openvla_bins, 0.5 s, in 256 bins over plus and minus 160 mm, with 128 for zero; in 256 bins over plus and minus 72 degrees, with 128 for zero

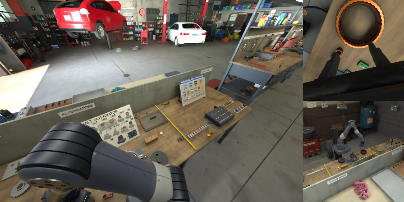R -341 498 512, 0 77 63, -99 -10 13, 67. Base. Camera 821, 0 -78 -63

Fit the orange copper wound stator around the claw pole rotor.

105 153 119 128 128 128 155 128 128 128
